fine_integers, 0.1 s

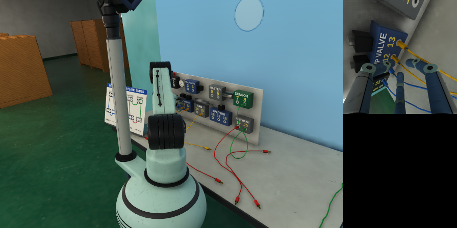R 550 559 127, 71 12 -70, -71 13 -69, 29, tips 0 -20 147, 20 13 148, -20 13 147. Base. Camera -413 -542 738, 57 71 -41, 76 -65 -7
54972,55868,12682,-16361,17769,-5583,2897,0,-2045,14679,1975,1256,14772,-1995,1260,14738,0,0,0

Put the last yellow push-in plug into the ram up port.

52395,53645,14243,-15898,18880,-5675,2407,0,-1951,14677,1701,974,14708,-1790,1000,14639,0,0,0
